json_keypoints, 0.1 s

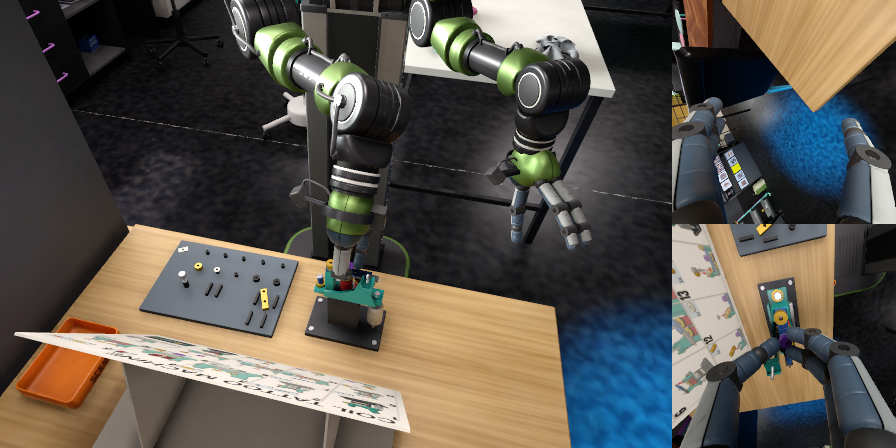R 545 106 1023, -6 0 -100, -99 12 6, 6, tips 0 -13 145, 12 11 147, -12 8 147. L 413 404 1009, 61 33 -72, -63 -34 -70, 126, tips 0 75 145, 12 -74 147, -12 -74 147. Base. Camera 952 165 1533, -68 -13 -72, -20 98 1
{"right": {"points": [552.0, 105.2, 1142.7, 558.1, 104.0, 1022.2, 532.5, 107.1, 1023.6], "thumb": [0.0, -13.0, 145.4], "index": [11.5, 11.4, 146.8], "middle": [-11.5, 8.5, 146.5]}, "left": {"points": [339.3, 363.8, 1094.9, 366.3, 378.8, 957.9, 458.7, 428.9, 1059.4], "thumb": [0.0, 75.2, 145.4], "index": [11.5, -74.0, 146.6], "middle": [-11.5, -74.0, 146.5]}, "base": [0.0, 0.0, 0.000]}

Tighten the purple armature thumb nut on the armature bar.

{"right": {"points": [552.2, 106.2, 1141.0, 558.5, 106.2, 1020.5, 534.0, 104.3, 1021.8], "thumb": [0.0, -12.0, 145.4], "index": [11.5, 9.4, 146.8], "middle": [-11.5, 7.5, 146.5]}, "left": {"points": [339.7, 363.8, 1094.8, 366.6, 378.9, 957.7, 459.0, 428.9, 1059.2], "index": [11.5, -74.1, 146.5], "middle": [-11.5, -74.1, 146.5]}, "base": [0.0, -0.1, 0.000]}
